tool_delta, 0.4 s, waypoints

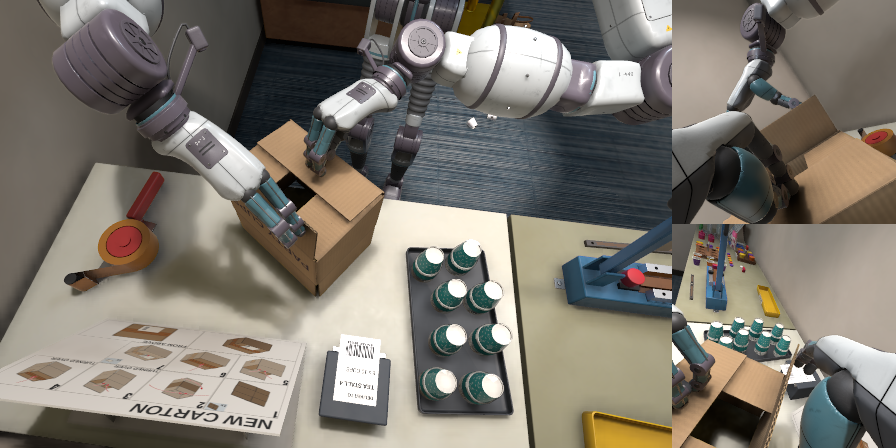R -112 498 298, 12 99 12, 72 0 -69, 119, tips 21 -35 139, 28 151 139, 6 151 140. L -15 546 406, -37 85 -38, 59 53 61, 0, tips 19 -60 149, 32 -64 155, 5 -65 154. Base. Camera 784, 3 89 45, 100 -3 0

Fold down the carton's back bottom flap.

R538501527500495500500t500500500i504498500 L499499503498500500500t505483492i497518492m501508496 B500500500
